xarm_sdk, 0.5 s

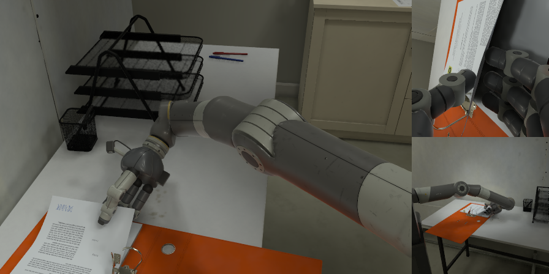R 305 -661 56, 84 31 -44, -28 -45 -85, 8, tips 0 -17 176, 30 13 178, 0 14 178, -30 14 178. Camera 526 38 752, -47 -68 -57, -82 58 -1
arm.set_servo_cartesian([304.6, -661.0, 56.5, -117.5, -16.9, -61.3])
arm.set_gripper_position(42)
arm.move_thumb(0.0, -16.8, 175.8)
arm.move_index(30.3, 13.3, 177.8)
arm.move_middle(0.0, 14.0, 177.9)
arm.move_ring(-30.3, 13.5, 178.0)

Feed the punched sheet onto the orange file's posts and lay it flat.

arm.set_servo_cartesian([291.0, -666.4, 57.7, -118.4, -9.8, -64.5])
arm.set_gripper_position(90)
arm.move_thumb(0.0, -20.6, 175.6)
arm.move_index(30.3, 18.7, 177.4)
arm.move_middle(0.0, 18.7, 177.6)
arm.move_ring(-30.3, 18.9, 177.8)
